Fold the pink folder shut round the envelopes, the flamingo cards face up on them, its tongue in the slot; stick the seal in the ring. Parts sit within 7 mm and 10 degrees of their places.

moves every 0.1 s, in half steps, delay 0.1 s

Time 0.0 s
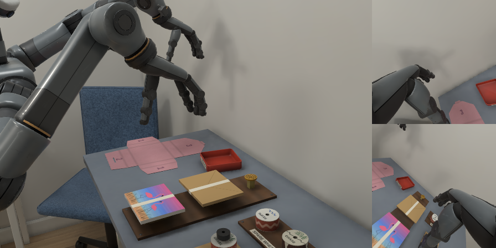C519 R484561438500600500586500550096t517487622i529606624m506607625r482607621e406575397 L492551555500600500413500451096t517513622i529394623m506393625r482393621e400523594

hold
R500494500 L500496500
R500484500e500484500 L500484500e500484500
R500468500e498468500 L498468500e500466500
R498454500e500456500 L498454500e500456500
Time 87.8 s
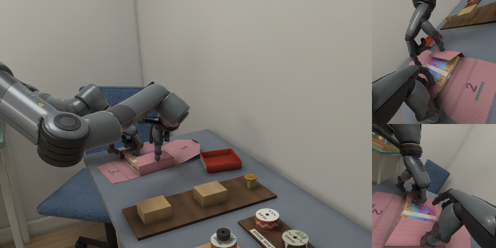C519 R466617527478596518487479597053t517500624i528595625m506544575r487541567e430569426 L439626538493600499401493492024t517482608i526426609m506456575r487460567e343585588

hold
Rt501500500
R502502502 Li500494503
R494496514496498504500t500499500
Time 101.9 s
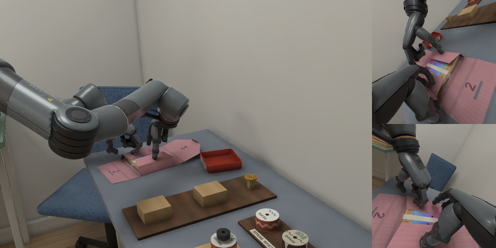C519 R463620531474596499484496599056t518498624i528597625m506544575r487540567e435567435 L438625537493600499401493491024t517482608i527425609m506456575r487460567e342585588

R496518512482500499500
R500516506486500498500
R502510502t499500500
Li500496503
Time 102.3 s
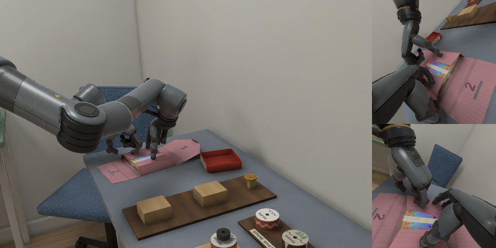C519 R463622533474596490483506598056t518498625i528597625m506544575r487540567e436567439 L438625537493600499401493491024t517482608i527425609m506456575r487460567e343585588

Rt499499499
Rt499498499
Rt499496499i500502500 L498514508i500497503
R504506502504500502500t499495499i501504500 L494500506500500504500
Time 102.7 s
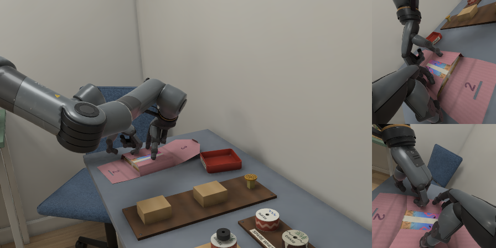C519 R463622533474596490483506598058t517496624i528597625m506544575r487540567e436567439 L438625537493600499401493491024t517482608i527425609m506456575r487460567e343585588

R504500504512500502500t499495499 L488484504500506504500
R502498504510502502500i501504500 L484478501500524504500
R502498500t498498500 L480478493500544502500i500502499e495474536
R500500498502500500500e502494496 L476484489500554502500i500504498
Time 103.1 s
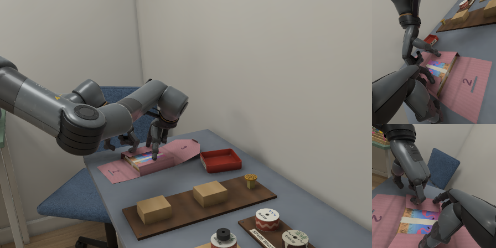C519 R463621534473596496484500599066t517491623i529602625m506544575r487540567e436568438 L434622537492600501401492509026t517482608i527422612m506456575r487460567e341582593

Rt499500500 L472492489500558502500i500503498
Rt500502500i500499500 L468498487500558502500i500502498
Rt500505502i500498501 L465502483500558502500
Rt500510503i499492502m500500498r500500498 L463504483500558502500
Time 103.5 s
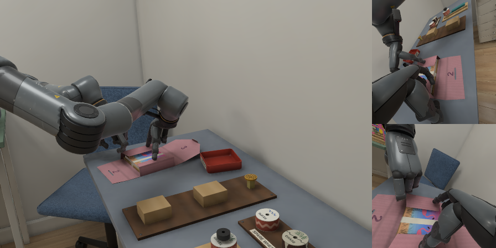C519 R463622533473596496484500599065t517492623i529601625m506544575r487540567e436567437 L428621534492600505414491550024t517482608i526426609m506456575r487460567e340576599

Rt500511502i499490502m500500497r500500497 L465506483500558502500
Rt500506501i500494501m500500497 L470510485500558502500
Ri500499500m500500497r500500497 L474514489500558502500
R502504500496500500500t499498500i500503500m500500497r500500497 L478520491500558502500
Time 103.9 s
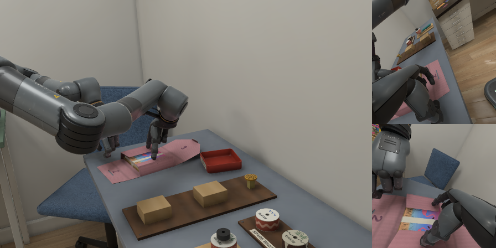C519 R463621533473596496484500599053t518500625i528593627m506544572r487541563e436567437 L421623531495599509443490581024t517482608i526426609m506456575r487460567e341571603

R500508502492500498500t499497500i500503500m500500497r500500497 L484524491500558500500
R500510502490500498500t499496499i500503499r500501498 L486530490500558502500
R500510500492500498500t499500500i500500499r500501500 L488534494500556502500
R500512500494500498500t500506501i500495501 L492532496500540500500
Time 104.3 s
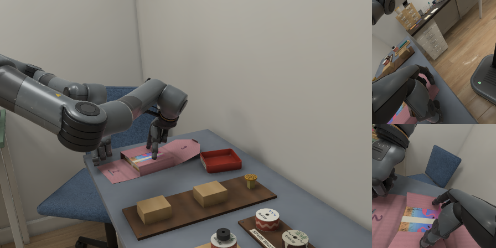C519 R463622533474596491484505599057t517496624i528595627m506544569r487541560e437566439 L418629529498599511482489598024t517482608i526426609m506456575r487460567e346568601

Rt500510502i499492501m500500498r500501499 L496528498500518500500
Rm500500497r500501497 L500520500500506502500
Rt500505501m500500497
Rm500500497r500500498
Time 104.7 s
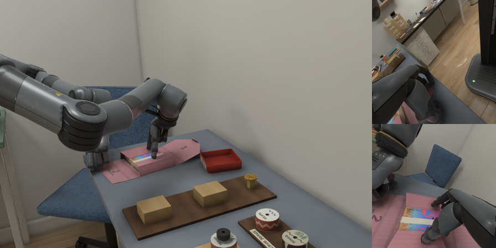C519 R463622534474596491484505599045t517505626i527588628m506544566r487542558e437566440 L417632528499599510491490599023t517482608i526427607m506456575r487460567e348569600

Rm500501498r500500498 Li500498502
Li500498503
Rm500501499 L508506510
L516504513502498500500i500497503
L516500511510496500500
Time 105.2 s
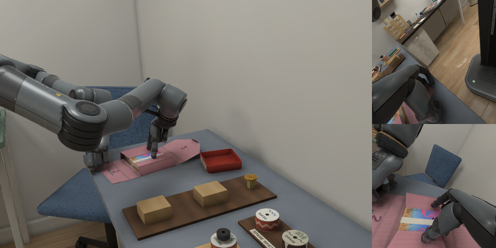C519 R463622534474596491484505599045t517505626i527588628m506545564r486542556e437567440 L418632529499600510491490599024t517482608i526427608m506456575r487460567e348569599

L508494506518496501500
R502512494 L506482506520492501500
L508472504516490501500
L512460508506488500500i500501500
